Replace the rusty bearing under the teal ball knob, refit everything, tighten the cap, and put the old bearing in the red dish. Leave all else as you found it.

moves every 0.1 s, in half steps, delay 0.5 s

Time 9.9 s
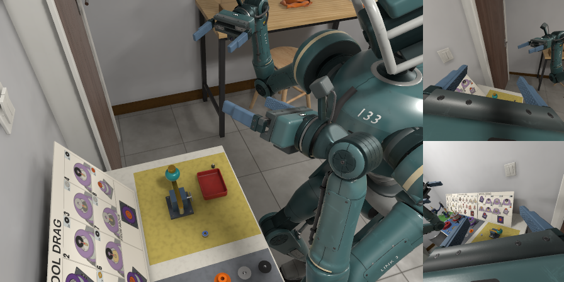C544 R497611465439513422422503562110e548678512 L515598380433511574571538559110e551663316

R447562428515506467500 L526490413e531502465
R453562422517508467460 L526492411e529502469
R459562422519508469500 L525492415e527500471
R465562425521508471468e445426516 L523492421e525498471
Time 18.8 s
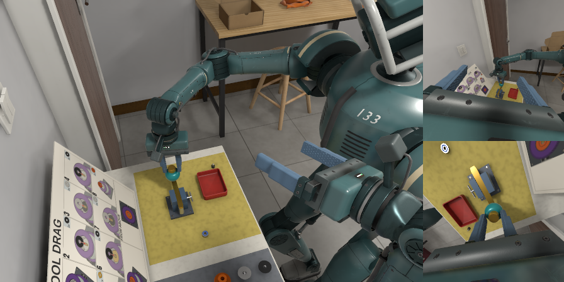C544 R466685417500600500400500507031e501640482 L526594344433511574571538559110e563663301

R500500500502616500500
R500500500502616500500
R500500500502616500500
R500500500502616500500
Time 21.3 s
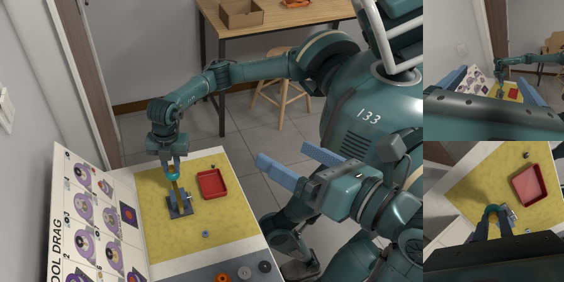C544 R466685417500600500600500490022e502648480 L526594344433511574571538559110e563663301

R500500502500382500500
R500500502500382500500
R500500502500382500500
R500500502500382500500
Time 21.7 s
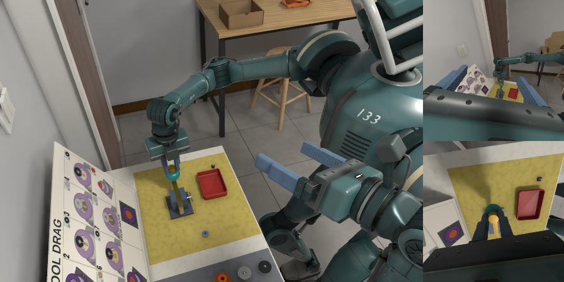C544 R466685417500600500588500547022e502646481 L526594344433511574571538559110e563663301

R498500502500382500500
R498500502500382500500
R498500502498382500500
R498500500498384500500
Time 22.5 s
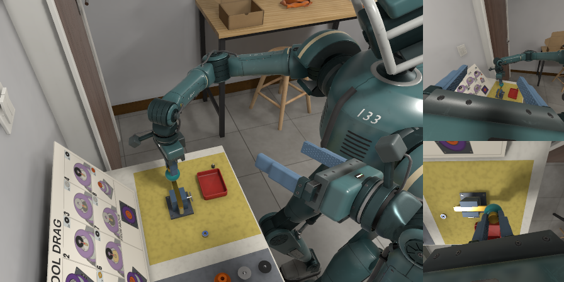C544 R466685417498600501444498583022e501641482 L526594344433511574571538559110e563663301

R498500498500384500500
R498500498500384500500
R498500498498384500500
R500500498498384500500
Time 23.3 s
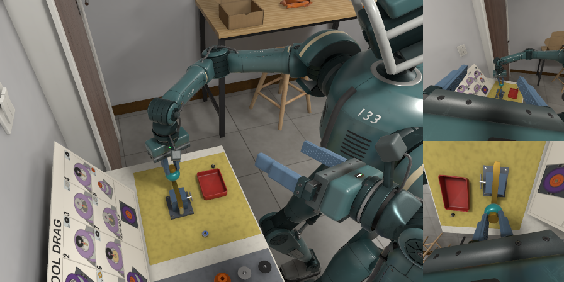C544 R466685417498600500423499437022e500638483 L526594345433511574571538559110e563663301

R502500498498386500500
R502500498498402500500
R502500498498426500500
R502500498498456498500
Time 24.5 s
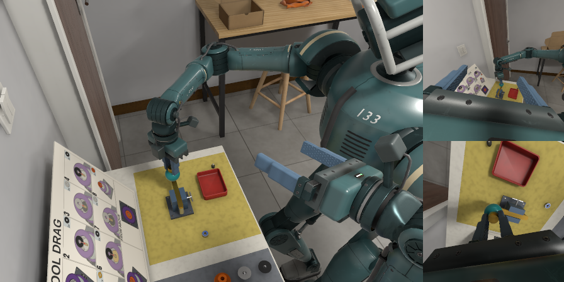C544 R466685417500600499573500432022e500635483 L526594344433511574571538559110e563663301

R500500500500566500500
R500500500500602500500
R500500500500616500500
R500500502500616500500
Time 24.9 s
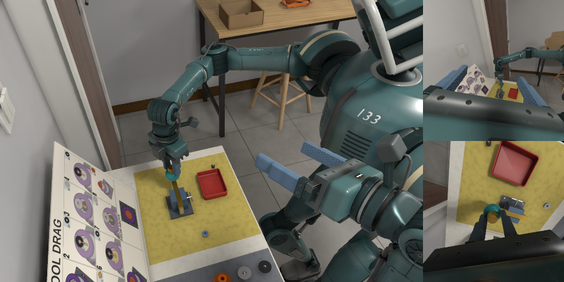C544 R466685416500600500573500432031e500635483 L526594344433511574571538559110e563663301

R500500500500614500500
R500498500500616500500
R500500500500616500500
R500500500500616500500
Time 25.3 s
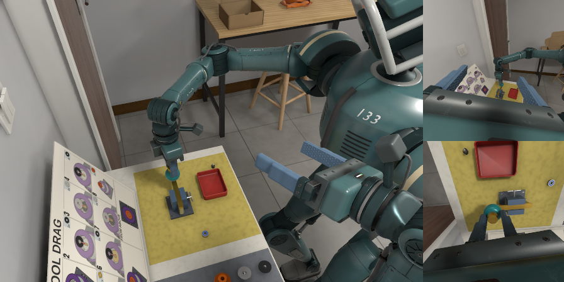C544 R466685417500600499530499405031e500636483 L526594344433511574571538559110e563663301

R498500500500616500500
R498500500502616500500
R500500500502618500500
R500498500500616500500
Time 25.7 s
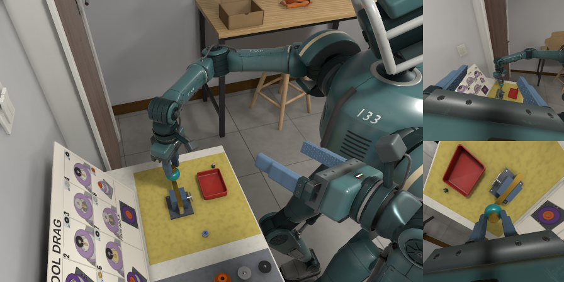C544 R466685417499600499451498413031e500637484 L526594344433511574571538559110e563663301

R500498500500616500500
R500500500500616500500
R500500500500616500500
R500500500500616500500
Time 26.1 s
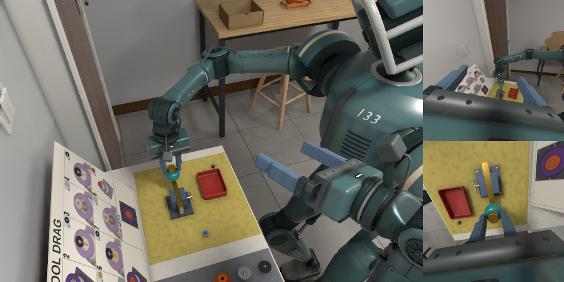C544 R466685417498600500403498478031e501639483 L526594344433511574571538559110e563663301

R500500500502616500500
R500500500502616500500
R500500500500616500500
R500500502500616500500
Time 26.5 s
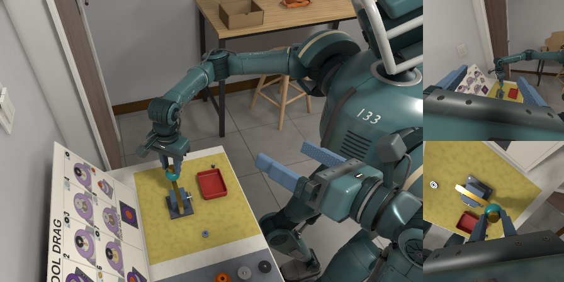C544 R466685417498600500418498557031e501640482 L526594344433511574571538559110e563663301

R500500500500616500500
R500500500502616500500
R500500500500618500500
R500498500500616500500
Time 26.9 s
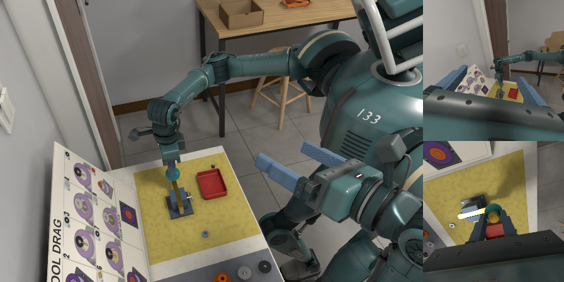C544 R466685417499600501487499599031e501642481 L526594344433511574571538559110e563663301

R500500500500616500500
R500500500502606500500
R500500500500586500500e500502498
R500500500500560500500
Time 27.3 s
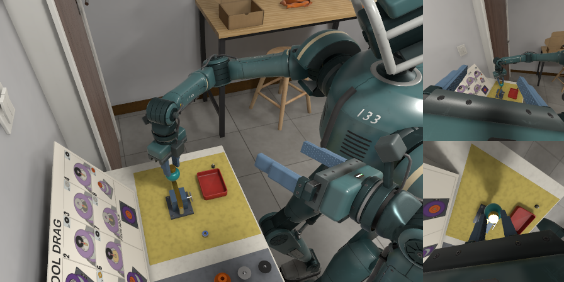C544 R466685417500600501564499577031e501644481 L526594344433511574571538559110e563663301

R500500500500530500500
hold
hold
hold
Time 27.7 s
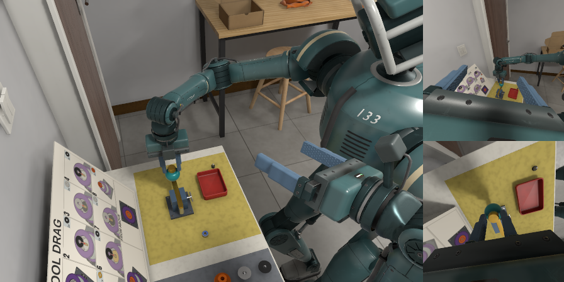C544 R466684417500600500600500509031e502647480 L526594344433511574571538559110e563663301

R500500500500500500469
hold
hold
hold
R500500500500478500500
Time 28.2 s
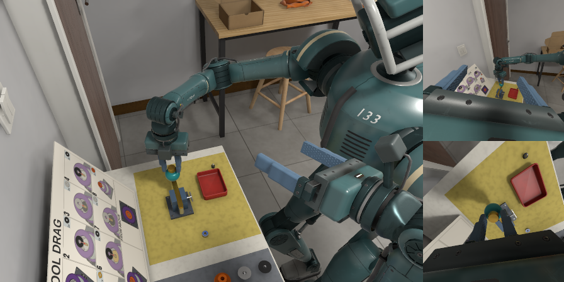C544 R466684417500600500599500490031e502647480 L526594344433511574571538559110e563663301

R500500500500436500500
R500500500500400500500
R500500500500386500500
R500500500500384500500
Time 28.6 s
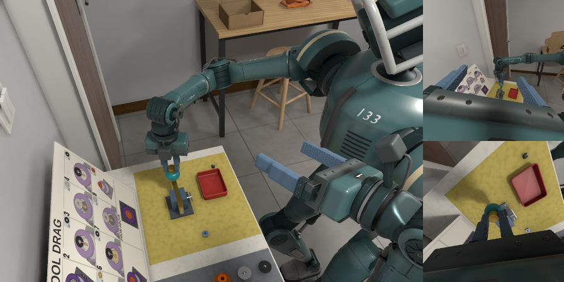C544 R466684417500600500599500490022e502647480 L526594344433511574571538559110e563663301

R500500500500384500500
R500500500500382500500
R500500500498384500500
R500500500498384500500
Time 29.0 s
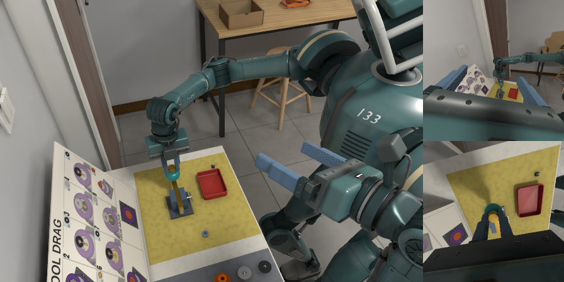C544 R466684417500600501592500539022e501646480 L526594344433511574571538559110e563663301

R500500500500384500500
R498500500500382500500
R498500500500384500500
R498500500500382500500
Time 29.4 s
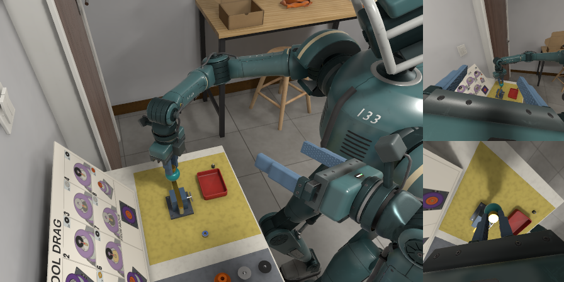C544 R466684417499600501534499594022e501643481 L526594344433511574571538559110e563663301

R500500500500384500500
R500500500500384500500
R500500500500384500500
R500500500498382500500
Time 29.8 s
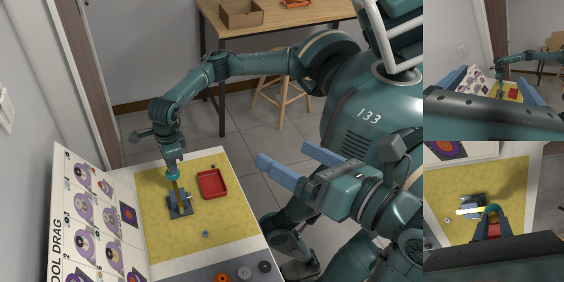C544 R466684417498600501453498588022e501641482 L526594344433511574571538559110e563663301

R500500498500384498500
R500500498500384500500
R500500498500384500500
R500500500498384500500
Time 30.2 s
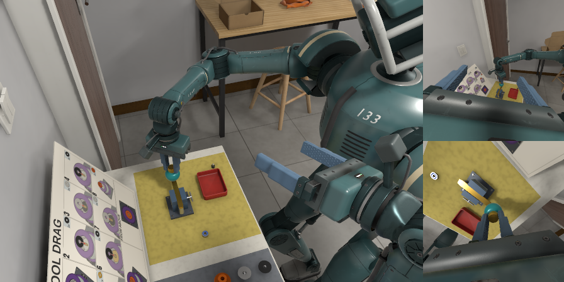C544 R466684417498600500403498525022e500639483 L526594344433511574571538559110e563663301

R500500500498384500500
R500500500500384500500
R500500500500382500500
R500500500500382500500
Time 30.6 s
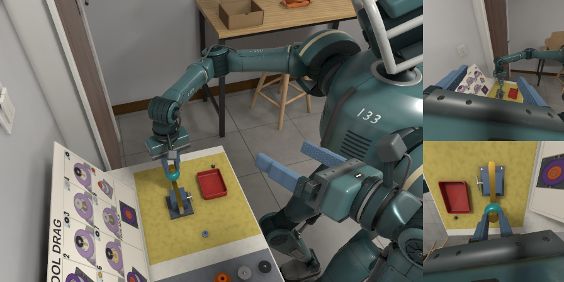C544 R466684417498600500416498446022e500637483 L526594344433511574571538559110e563663301

R502500500500384500500
R502500500500394500500
R502500500500412498500
R500500500500438498500
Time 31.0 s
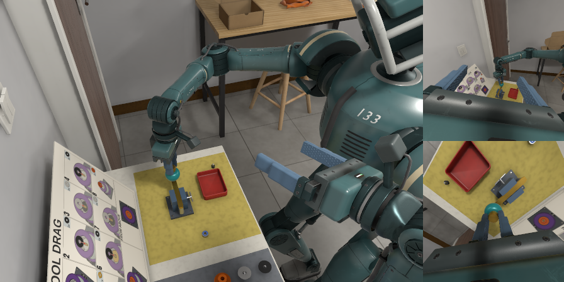C544 R466684417499600499484499401022e500636484 L526594344433511574571538559110e563663301

R500500500500468500500
hold
hold
R500500500500502500510
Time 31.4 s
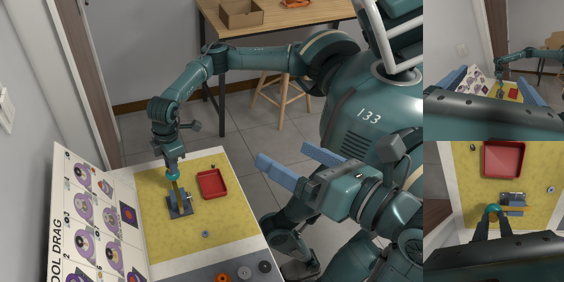C544 R466684417499600499558500418022e500635483 L526594344433511574571538559110e563663301

R500500500500502500509
hold
hold
R500500500500504500500
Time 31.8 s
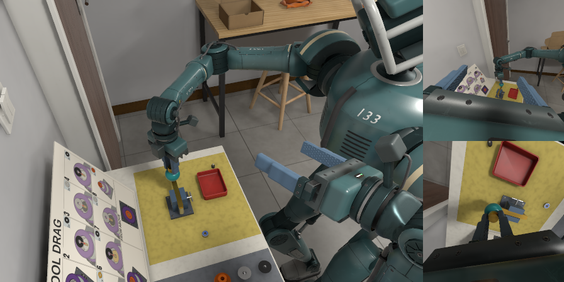C544 R466684417500600500573500432022e500634483 L526594344433511574571538559110e563663301

R500500500500540500500
R500500500500584500500
R500500500500610500500
R500500500500618500500
R500500500500618500500
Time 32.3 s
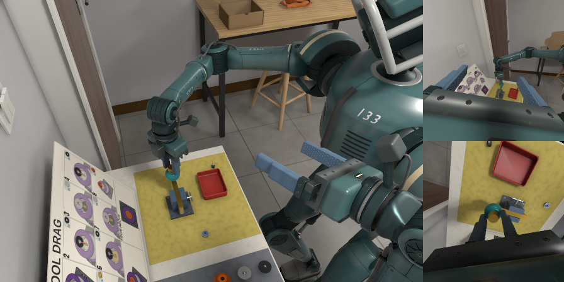C544 R466684417500600500573500432031e500634483 L526594344433511574571538559110e563663301

R500500500500616500500
R500500500500616500500
R500500500500616500500
R500500500500616500500
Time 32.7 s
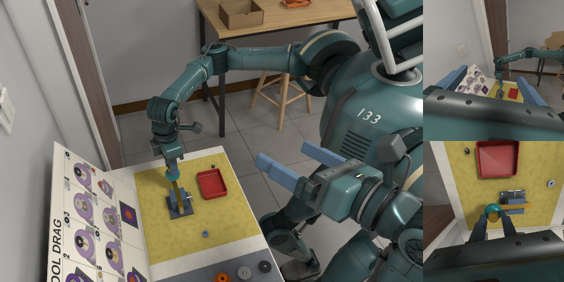C544 R466684417499600499532499405031e500635483 L526594344433511574571538559110e563663301

R500500500500616500500
R500500500500616500500
R500500500500616500500
R500500500500616500500
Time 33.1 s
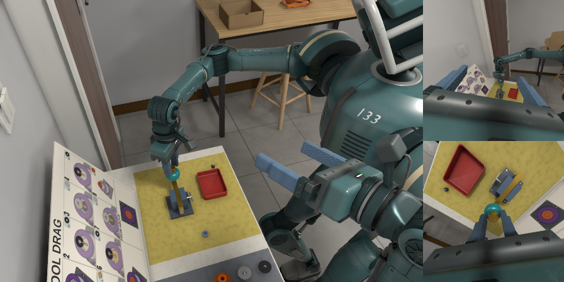C544 R466684417499600499451498413031e500637483 L526594344433511574571538559110e563663301

R500500500502616500500
R500500500502616500500
R500500500500616500500
R500500500500616500500
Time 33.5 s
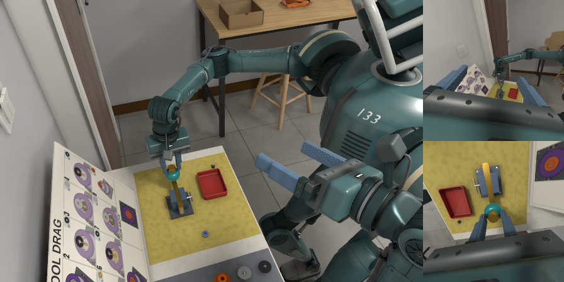C544 R466684417498600499403498477031e501638483 L526594344433511574571538559110e563663301

R500500500500618500500
R500500500500616500500
R500500500500618500500
R500500500500616500500
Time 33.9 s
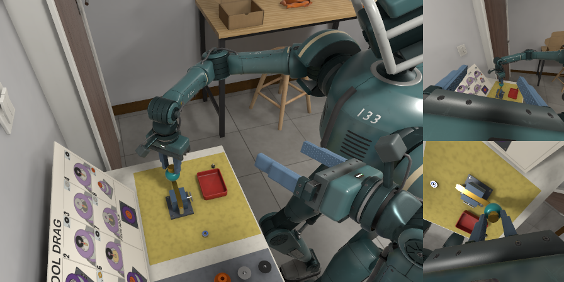C544 R466684417498600501417498556031e501640482 L526594344433511574571538559110e563663301

R500500500502618500500
R500502500502616500500
R500500500500616500500
R500500500500616500500
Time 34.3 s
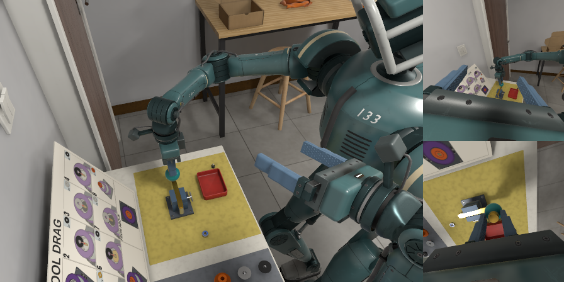C544 R466684417499600501486499599031e501642482 L526594344433511574571538559110e563663301

R500500500500614500500
R500502500500598500500
R500500500500576500500
R502500500500546500500
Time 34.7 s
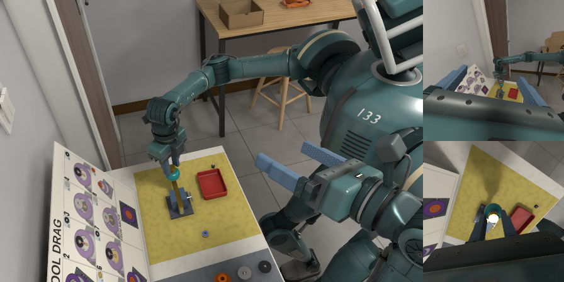C544 R466684417499600501564499577031e501644481 L526594344433511574571538559110e563663301

hold
hold
hold
R500500500500500500469
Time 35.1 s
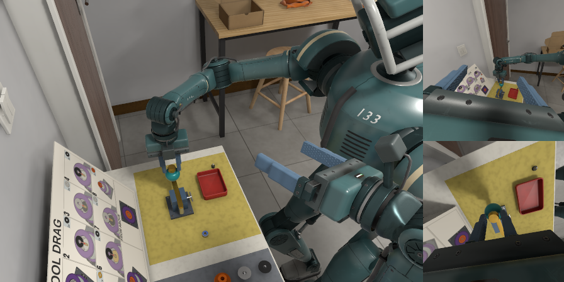C544 R466684417500600500600500510031e502647480 L526594344433511574571538559110e563663301

hold
hold
hold
R500498500500478498500
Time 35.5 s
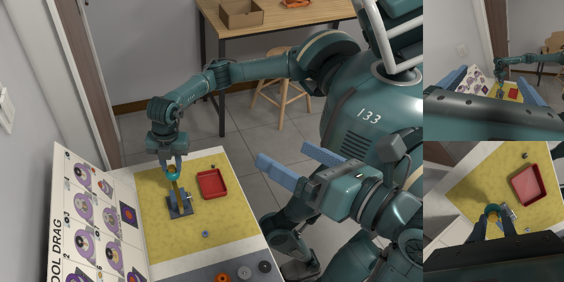C544 R466684417500600500599500489031e502647480 L526594344433511574571538559110e563663301

R500498500500436498500
R500498500500402500500
R500500500500390500500
R500500500500386500500
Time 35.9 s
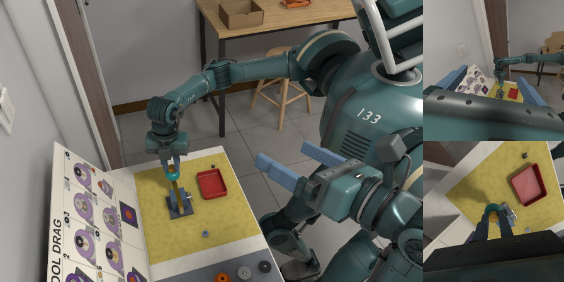C544 R466684417500600500599500489022e502647480 L526594344433511574571538559110e563663301

R500500500500386500500
R500500500498388500500
R500500500498386500500
R500500500500386500500
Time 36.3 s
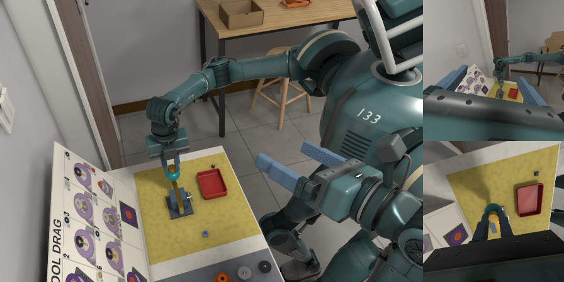C544 R466684417500600501593500537022e502646480 L526594344433511574571538559110e563663301

R500500500500388500500
R500500500500388500500
R500500500500386500500
R500500500498384500500
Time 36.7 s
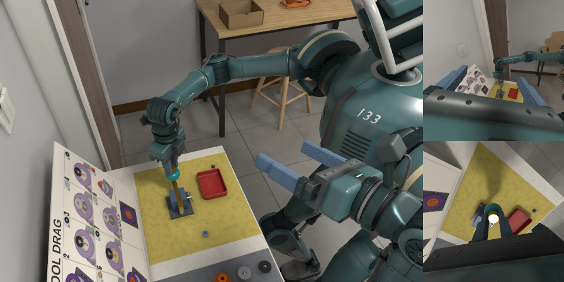C544 R466684417499600501537499593022e501643481 L526594344433511574571538559110e563663301

R500500500498386500500
R500498500500386500500
R500498500500386500500
R500496500500388500500
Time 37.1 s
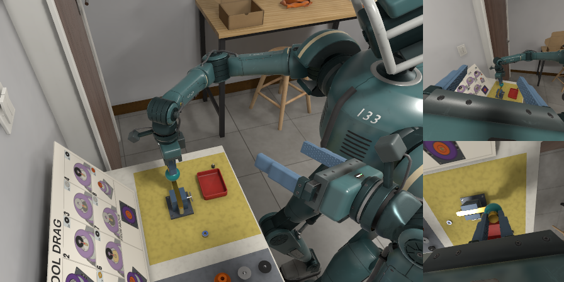C544 R466684417498600501458498591022e501641482 L526594344433511574571538559110e563663301

R500496500500386500500
R500494500500396500500
R500494500500422500500
R500494500500450500500
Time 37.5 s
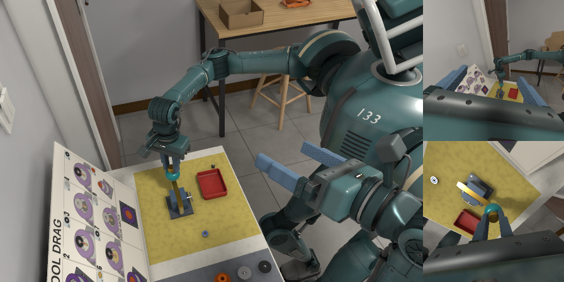C544 R466684417498600500405498532022e501639483 L526594344433511574571538559110e563663301

hold
R500500500500494500500
hold
R500500500
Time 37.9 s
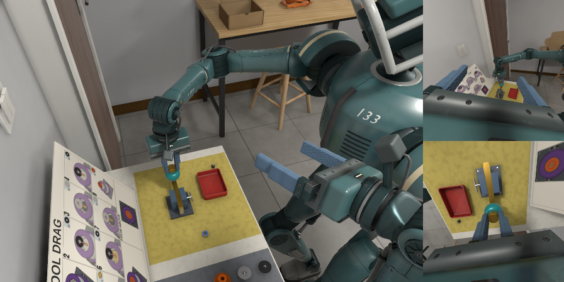C544 R466684417498600500409498459022e500638483 L526594344433511574571538559110e563663301

R500494500500504500500
R500480502500512498500
R500470508500520498500
R503472522500530500500
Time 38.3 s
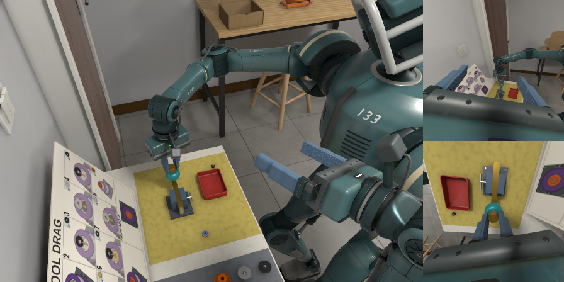C544 R466683417498600499416498445022e500637483 L526594344433511574571538559110e563663301

R505488534500536500500
R506510538500538500500
R506530538500538498500
R505538534500538498500
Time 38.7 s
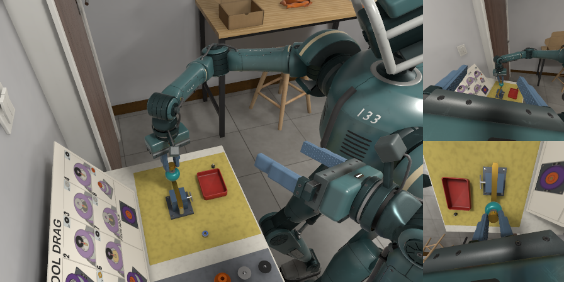C544 R466681417498600499413498450022e500636483 L526594344433511574571538559110e563663301

R503542530500538500500
R503544526502538500500
R503548524500538500500
R503548522500538500500
